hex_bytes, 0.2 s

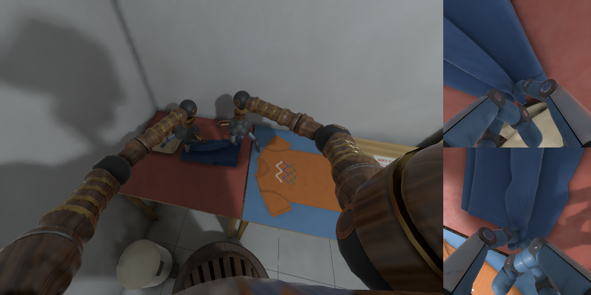R 88 830 633, -3 99 -14, 55 13 83, 1, tips 0 -8 177, -26 0 113, 3 13 179, -136 0 162. L -198 845 602, -15 98 -11, 10 -9 -99, 3, tips 0 10 179, -26 0 113, 2 -12 179, -139 0 161. Base. Camera 891, 0 81 58, 100 0 0

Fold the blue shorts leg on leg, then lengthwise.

80D81483C8007F8814FFF8008008008008008008008008008008008008067F18167FF7FF7EBFFF800800800800800800800800800800800800800800800
